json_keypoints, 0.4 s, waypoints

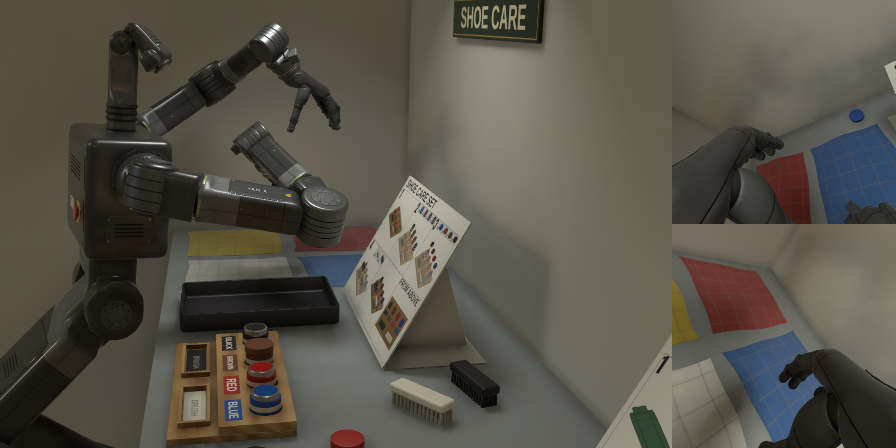R 405 -15 141, 0 0 -100, 97 26 0, 68, tips 15 5 124, 23 88 125, 6 88 125, -10 40 66, -21 39 59. L 481 14 353, 0 0 -100, -100 0 0, 96, tips 15 12 123, 21 -106 124, 4 -106 125, -13 -107 122, -28 -104 102. Base. Camera -270 -1689 602, 42 87 -25, 90 -43 0
{"right": {"points": [404.6, -14.9, 261.3, 362.1, -26.0, 141.2, 447.4, -3.5, 141.3], "thumb": [14.8, 5.0, 124.4], "index": [23.4, 88.2, 125.5], "middle": [6.3, 88.4, 125.3], "ring": [-10.0, 40.2, 65.9], "little": [-21.1, 39.2, 59.3]}, "left": {"points": [481.1, 14.6, 473.3, 422.9, 14.4, 353.4, 538.9, 14.5, 353.2], "thumb": [15.1, 12.0, 123.1], "index": [21.1, -105.7, 124.2], "middle": [4.0, -106.2, 125.3], "ring": [-12.5, -106.9, 121.6], "little": [-28.1, -104.4, 102.2]}, "base": [0.0, 0.0, 0.000]}

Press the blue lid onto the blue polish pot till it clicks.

{"right": {"points": [404.5, -14.9, 261.3, 361.8, -25.9, 141.2, 447.5, -3.3, 141.3], "thumb": [14.8, 5.1, 124.4], "index": [23.4, 87.8, 125.4], "middle": [6.2, 89.3, 125.2], "ring": [-10.1, 40.3, 65.7], "little": [-20.8, 39.3, 59.3]}, "left": {"points": [481.0, 14.7, 473.2, 422.8, 14.6, 353.3, 538.8, 14.6, 353.1]}, "base": [28.4, 56.5, -0.023]}
